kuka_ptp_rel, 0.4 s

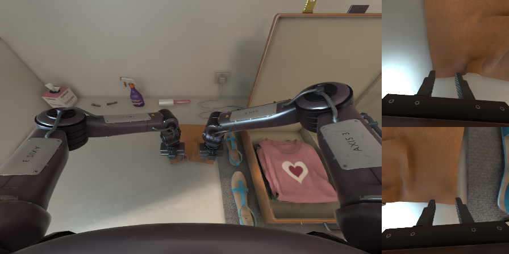R joints 88 17 -128 86 -52 0 -20, 463 -93 36, 0 0 -100, 0 -100 0, 40. L joints 75 21 -107 81 -66 -11 150, 466 83 37, 0 0 -100, 1 -100 0, 40. Torso joints 801. Base. Head 0 52. Camera 133 0 725, 62 0 -79, 0 -100 0

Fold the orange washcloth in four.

R: PTP_REL {A1 -2.22, A2 -0.98, A3 -0.63, A4 -2.49, A5 1.35, A6 -0.49, A7 -0.92}
L: PTP_REL {A1 -1.81, A2 -0.91, A3 -0.69, A4 -2.63, A5 1.88, A6 -0.45, A7 -1.64}
